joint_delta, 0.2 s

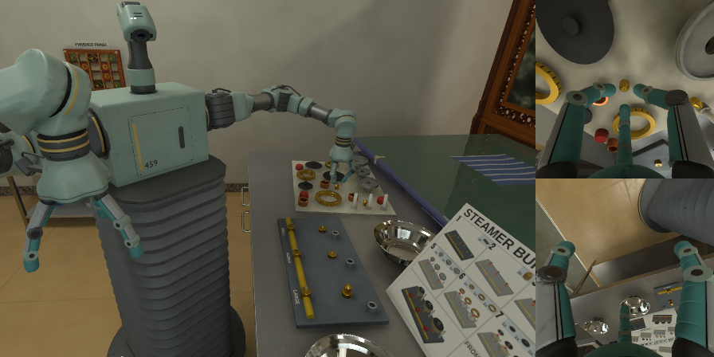R joints 106 56 -74 122 -120 140 108, 367 -264 317, 0 0 -100, 0 100 0, 142, tips 0 -82 147, 71 41 147, -71 41 147. L joints 102 108 -113 92 -123 94 -6, 221 669 58, 0 0 -100, 81 59 0, 30, tips 0 23 146, 20 -12 147, -20 -12 146. Torso joints 355. Base. Camera 853 -349 641, -64 62 -45, 69 72 2

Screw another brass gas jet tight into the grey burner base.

L512491439485527434525500t500501500i500500500m500500500 B500500500
